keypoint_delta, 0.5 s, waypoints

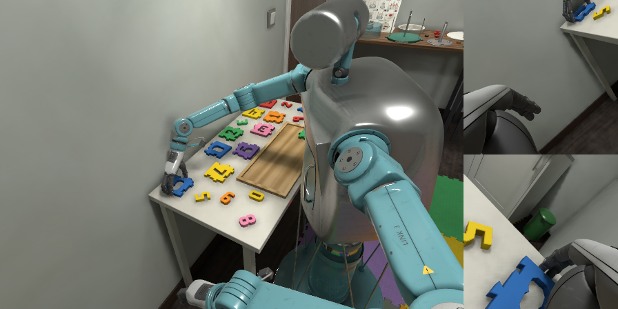R -260 749 809, -1 100 -2, -47 -2 -88, 87, tips 15 -5 124, 21 97 126, 4 97 125. L -95 662 292, 0 100 -1, 85 0 -53, 96, tips 15 12 123, 21 -106 124, 4 -106 125. Base. Camera 766, -4 61 79, 100 7 0

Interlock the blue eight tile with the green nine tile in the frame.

R508459498489499488513500512t501506501i500500500m500499500 L500500500 B500500500
